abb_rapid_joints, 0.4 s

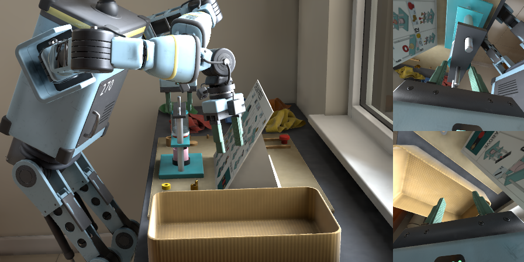R joints 138 54 -118 99 92 -76 71, 550 -349 212, 16 -8 -98, 47 88 0, 64. L joints 134 -3 -104 102 -65 94 23, 331 -8 220, -10 39 -91, -97 -24 0, 51. Torso joints 417. Base. Camera 784 -1714 654, -22 93 -28, 98 22 -3
T_ROB_R: MoveAbsJ [137.7,54.0,-117.6,98.6,91.6,-75.5,70.8], vmax, fine, tool0;
T_ROB_R: g_MoveTo 64.4;
T_ROB_L: MoveAbsJ [134.1,-3.0,-104.2,102.3,-64.5,93.8,23.2], vmax, fine, tool0;
T_ROB_L: g_MoveTo 51.5;
Set_torso [417.2];
Set_base [0.0,0.0,0.0];

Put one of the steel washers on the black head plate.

T_ROB_R: MoveAbsJ [134.1,55.4,-117.6,107.3,88.9,-72.6,59.2], vmax, fine, tool0;
T_ROB_R: g_MoveTo 54.4;
T_ROB_L: MoveAbsJ [136.9,0.0,-100.9,104.8,-62.1,96.3,22.0], vmax, fine, tool0;
Set_base [0.0,-0.1,0.0];
